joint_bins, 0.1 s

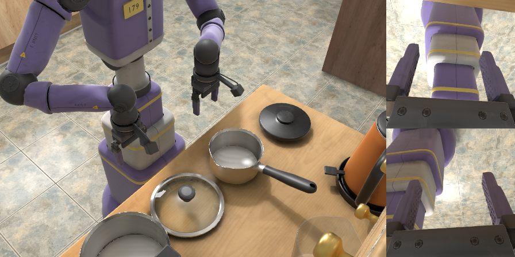R joints 10 56 -34 121 48 -88 44, 247 -215 65, 0 0 -100, 0 -100 0, 68. L joints 26 19 -51 108 30 -106 57, 273 43 65, 0 0 -100, 0 -100 0, 68. Torso joints 412. Camera 775 -570 789, -46 52 -72, 75 66 -1

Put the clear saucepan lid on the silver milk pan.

130 127 128 127 128 127 127 255 129 129 130 127 130 128 126 255 128
